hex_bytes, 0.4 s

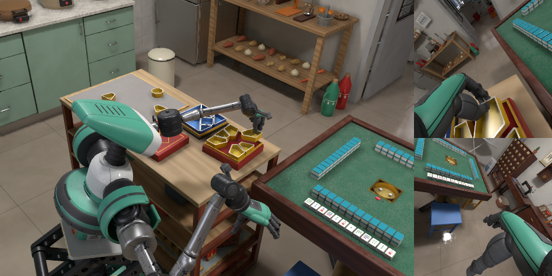R 194 936 848, 0 100 1, 99 0 11, 96, tips 15 -12 123, 21 106 124, 4 106 125, -13 107 122, -28 104 102. L 295 1093 1597, 1 100 6, -59 5 -81, 0, tips 15 -39 124, 25 -51 125, 7 -53 125, -10 -43 56, -22 -42 51. Base. Camera 1194, 4 58 81, 100 -6 0

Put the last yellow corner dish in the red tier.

8008008008008008000008008008008008008008008008008008008008008008007FA80C89E800800800FFF800800800800800800800800800800800800800800800800800800
